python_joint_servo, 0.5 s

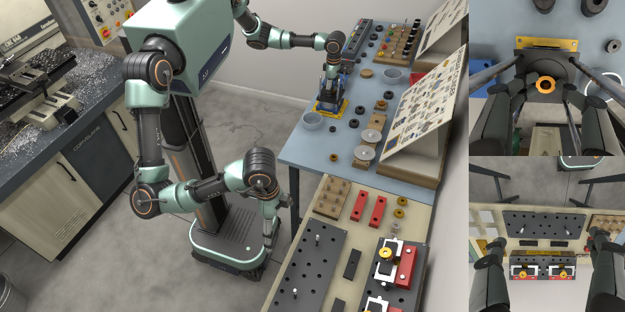R joints 7 41 118 46 -111 -70, 437 -362 1097, 12 2 -99, 0 100 2, 126, tips 0 -75 146, 12 74 147, -12 74 147. L joints 0 36 94 36 -92 87, 417 430 937, 0 0 -100, -10 -99 0, 25, tips 0 21 145, 12 -20 147, -12 -21 146. Torso joints 892. Base. Camera 607 -760 1866, -37 57 -74, 91 39 -15
right.servo_j([0.120, 0.710, 2.061, 0.796, -1.930, -1.228])
right.gripper.move(0.126)
right.move_thumb(0.000, -0.075, 0.146)
right.move_index(0.012, 0.074, 0.147)
right.move_middle(-0.012, 0.074, 0.147)
left.servo_j([-0.009, 0.624, 1.640, 0.624, -1.614, 1.511])
left.gripper.move(0.025)
left.move_thumb(0.000, 0.021, 0.145)
left.move_index(0.012, -0.020, 0.147)
left.move_middle(-0.012, -0.021, 0.146)
torso.move(0.892)
base.move(0.000, 0.000, 0.000)

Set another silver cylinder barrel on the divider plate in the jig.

left.servo_j([0.000, 0.747, 1.786, 0.757, -1.724, 1.618])
left.gripper.move(0.063)
left.move_thumb(0.000, 0.043, 0.145)
left.move_index(0.012, -0.042, 0.147)
left.move_middle(-0.012, -0.042, 0.147)
